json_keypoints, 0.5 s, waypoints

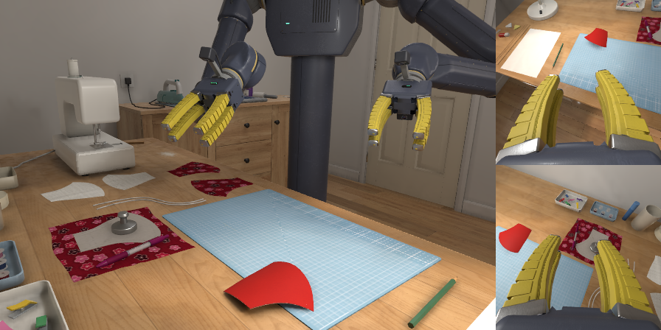R 707 -96 185, 83 -17 -54, -20 -98 0, 61. L 567 279 178, 82 -12 -56, -14 -99 0, 60. Camera 1312 265 311, -90 -35 -26, -36 93 0
{"right": {"points": [608.1, -75.4, 249.7, 715.5, -56.1, 185.3, 699.0, -135.3, 185.0]}, "left": {"points": [468.8, 293.0, 245.2, 561.5, 239.4, 177.8, 572.9, 318.9, 178.0]}}

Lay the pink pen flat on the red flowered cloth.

{"right": {"points": [604.6, -73.1, 251.2, 711.9, -54.9, 186.6, 695.0, -133.5, 186.5]}, "left": {"points": [468.9, 292.9, 245.2, 561.6, 239.7, 177.7, 572.9, 318.6, 178.0]}}
